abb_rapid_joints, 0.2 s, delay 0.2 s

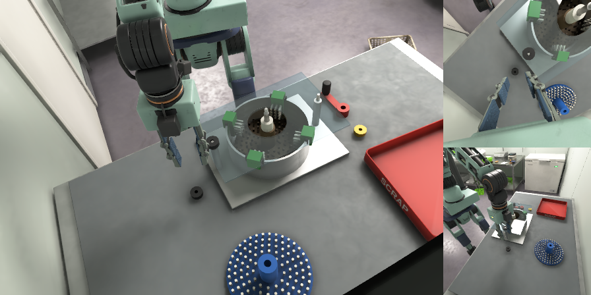R joints 8 37 7 84 -5 59 6, 591 -29 1004, 0 0 -100, 10 99 0, 44. Torso joints 393. Base. Camera 1020 76 1578, -60 -5 -80, 11 98 -14
MoveAbsJ [8.0,37.3,7.4,83.8,-5.0,59.3,6.2], vmax, fine, tool0;
g_MoveTo 44.0;
Set_torso [393.3];
Set_base [0.0,0.0,0.0];

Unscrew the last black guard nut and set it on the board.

MoveAbsJ [-0.9,33.6,-3.3,87.1,2.5,59.6,49.9], vmax, fine, tool0;
Set_base [0.0,-0.1,0.0];
